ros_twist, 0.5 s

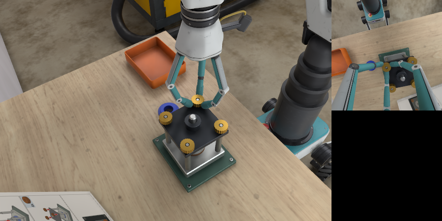R 524 55 126, 0 0 -100, 68 74 0, 22, tips 0 -18 199, 14 9 199, -15 9 199. Camera 750 373 594, -26 -56 -79, -86 51 -8

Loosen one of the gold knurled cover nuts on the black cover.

twist: {linear: {x: 0.001, y: -0.002, z: 0.001}, angular: {x: 0.01, y: 0.00, z: -0.96}}
gripper: {position: 0.026}
thumb: {thumb_x: -0.002, thumb_y: -0.028, thumb_z: 0.008}
index: {index_x: 0.038, index_y: 0.025, index_z: 0.016}
middle: {middle_x: -0.042, middle_y: 0.019, middle_z: 0.016}
